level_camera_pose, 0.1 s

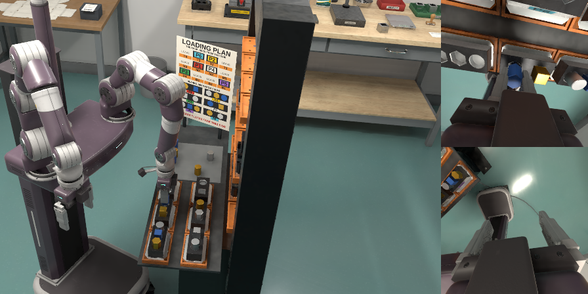R -349 1039 999, 0 100 1, -47 1 -88, 94. L -122 1310 1377, 0 100 0, -6 0 -100, 27. Base. Camera 1399, 4 60 80, 100 -7 0
R413760500500600501453501412094 L469827594500600500494500400027 B500500500

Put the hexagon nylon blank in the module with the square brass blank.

L469829594500600499495499400000
